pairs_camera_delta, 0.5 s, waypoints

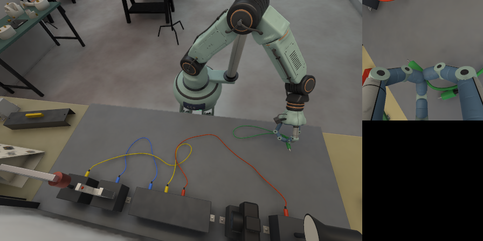R 468 96 711, 2 95 33, 14 -33 93, 1, tips 0 -6 130, 9 3 133, -9 3 133. Base. Camera 753, -9 -54 -84

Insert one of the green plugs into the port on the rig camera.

position x=-84 y=+41 z=-37 rotation rx=+0.2 ry=-0.7 rz=-0.1 grip=+8 thumb thumb_x=+0 thumb_y=+12 thumb_z=-9 index index_x=-23 index_y=-11 index_z=-22 middle middle_x=+23 middle_y=-11 middle_z=-21 | base forward=+0 left=+0 turn_left=+0.0
